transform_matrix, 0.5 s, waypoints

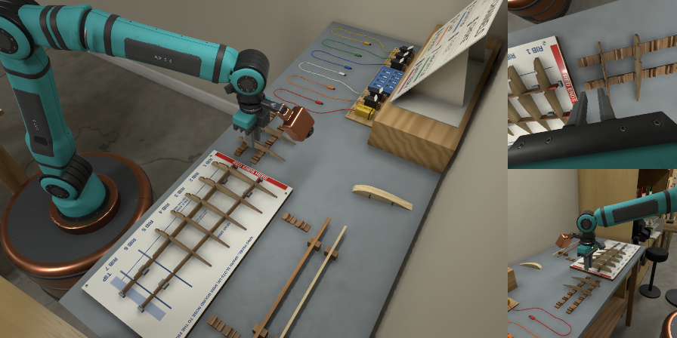R 741 81 78, 0 -1 -100, 32 95 -1, 20. Camera 953 -601 823, -19 60 -77, 97 26 -4
matrix: -0.947 0.322 -0.001 0.741 0.322 0.947 -0.009 0.081 -0.001 -0.009 -1.000 0.078; gripper: 0.020

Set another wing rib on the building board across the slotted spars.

matrix: -0.947 0.322 -0.001 0.751 0.322 0.947 -0.001 0.113 0.000 -0.001 -1.000 0.029
